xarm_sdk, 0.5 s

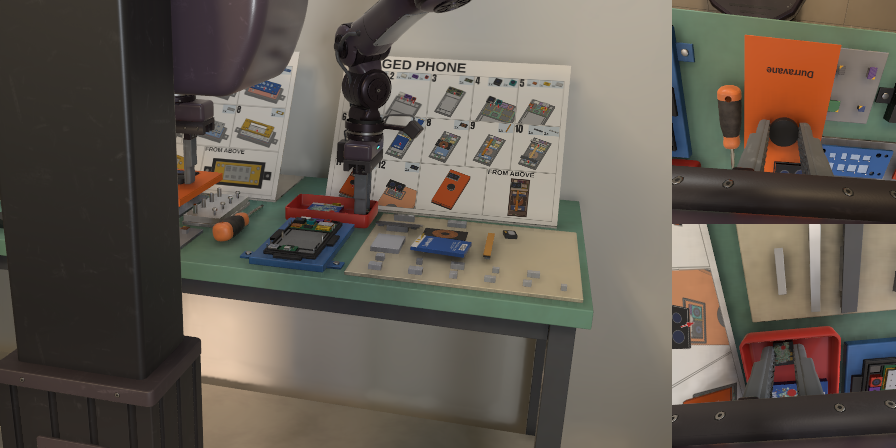R 588 -109 876, 0 0 -100, -100 1 0, 19. L 412 159 953, 0 0 -100, 0 100 0, 28. Base. Camera -723 -377 1283, 92 22 -31, 24 -97 2
right.set_servo_cartesian([588.2, -108.9, 876.2, 179.7, -0.1, -90.6])
right.set_gripper_position(145)
left.set_servo_cartesian([411.7, 158.5, 952.6, -180.0, 0.2, -180.0])
left.set_gripper_position(217)
base.move(0.0, 0.0, 0.0)

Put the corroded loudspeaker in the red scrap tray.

right.set_servo_cartesian([588.3, -108.9, 869.5, 179.8, 0.0, -90.5])
right.set_gripper_position(2)
left.set_servo_cartesian([411.4, 158.4, 952.9, -180.0, 0.2, -180.0])
left.set_gripper_position(1)
base.move(-0.2, 0.0, 0.0)
